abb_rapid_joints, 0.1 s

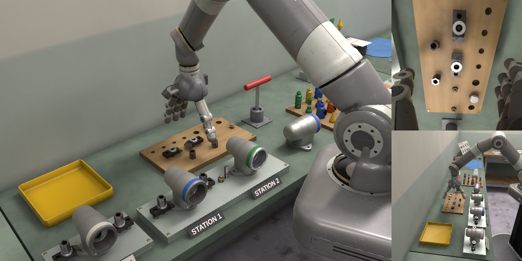R joints 11 42 -21 94 4 56 -31, 590 -259 915, 0 0 -100, 92 -40 0, 152, tips 0 -91 176, 30 93 177, 0 90 178, -30 91 178. Torso joints 777. Camera 28 748 1567, 42 -76 -50, -89 -46 -5
MoveAbsJ [10.7,41.7,-20.9,93.8,3.6,56.1,-30.6], vmax, fine, tool0;
g_MoveTo 152.3;
Set_thumb [0.0,-91.4,176.4];
Set_index [30.3,93.3,177.1];
Set_middle [0.0,89.8,178.2];
Set_ring [-30.3,90.7,177.9];
Set_torso [777.1];

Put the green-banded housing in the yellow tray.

MoveAbsJ [10.6,41.0,-21.1,93.7,3.1,56.9,-30.7], vmax, fine, tool0;
g_MoveTo 143.9;
Set_thumb [0.0,-81.4,175.4];
Set_index [30.3,79.3,178.1];
Set_middle [0.0,78.8,178.2];
Set_ring [-30.3,79.7,177.9];
